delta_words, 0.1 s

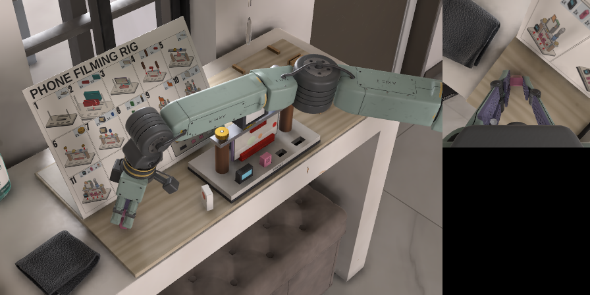R -204 987 872, -29 96 5, 16 0 99, 23. Base. Camera 1039, 0 68 74, 100 0 0

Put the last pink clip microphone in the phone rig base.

R right 1 up 8 tipaway 0 close 6 B500500500
